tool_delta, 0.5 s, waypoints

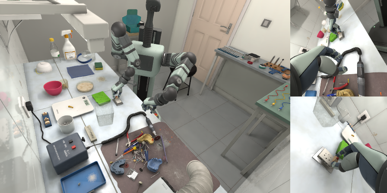R -124 695 832, -3 100 -4, -84 -4 -54, 8, tips 12 26 104, 13 55 106, 6 38 53, -8 36 47. L 89 613 638, -1 100 0, 87 1 -49, 24, tips 12 -21 105, 20 -58 105, 5 -58 105, -8 -34 55. Base. Camera 728, 7 62 78, 99 -11 0

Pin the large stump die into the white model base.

R499500505498500500492t503517494i502482494m500500500r500500500 L499500500500500500499t500500500i500499500m500500500r500500500 B500500500
